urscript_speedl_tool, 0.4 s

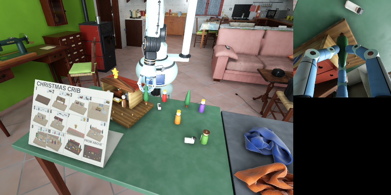R 0 424 754, -10 99 -6, -7 -7 -100, 17, tips 0 -15 146, 14 8 146, -16 9 146. Base. Camera 559, 0 54 84, 100 0 0

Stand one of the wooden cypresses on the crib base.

speedl(in_tool([0.001, 0.000, 0.019, 0.00, 0.00, 0.00]), a=5)
rq_move(250)
set_thumb([0.000, 0.000, 0.000])
set_index([0.000, 0.000, 0.000])
set_middle([0.000, 0.000, 0.000])
set_base([0.000, 0.000, 0.000])
